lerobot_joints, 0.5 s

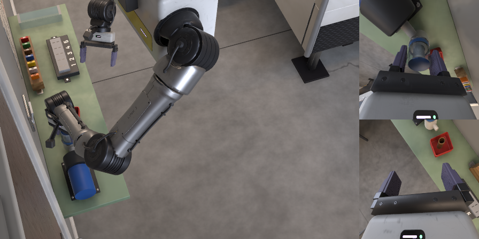R joints -50 40 -17 134 -152 33 -25, 152 -185 204, 42 55 -72, 79 -61 0, 94. L joints 49 9 -104 85 49 -70 -61, 350 -33 104, 0 0 -100, 52 -86 0, 51. Torso joints 680. Base. Camera 546 993 1803, -28 -44 -85, -87 50 2
{"right_j1.pos": -49.7, "right_j2.pos": 39.5, "right_j3.pos": -16.6, "right_j4.pos": 134.0, "right_j5.pos": -151.9, "right_j6.pos": 32.9, "right_j7.pos": -24.9, "right_grip.pos": 100, "left_j1.pos": 48.9, "left_j2.pos": 9.4, "left_j3.pos": -103.7, "left_j4.pos": 85.0, "left_j5.pos": 48.8, "left_j6.pos": -70.2, "left_j7.pos": -60.6, "left_grip.pos": 54, "t1.pos": 680.0, "forward.pos": 0.0, "left.pos": 0.0, "turn_left.pos": 0.0}

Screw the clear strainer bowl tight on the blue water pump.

{"right_j1.pos": -49.7, "right_j2.pos": 39.5, "right_j3.pos": -16.6, "right_j4.pos": 133.9, "right_j5.pos": -151.9, "right_j6.pos": 32.9, "right_j7.pos": -24.9, "right_grip.pos": 100, "left_j1.pos": 47.4, "left_j2.pos": 9.6, "left_j3.pos": -101.6, "left_j4.pos": 85.0, "left_j5.pos": 47.5, "left_j6.pos": -71.6, "left_j7.pos": -50.5, "left_grip.pos": 62, "t1.pos": 680.1, "forward.pos": 0.0, "left.pos": 0.0, "turn_left.pos": 0.0}
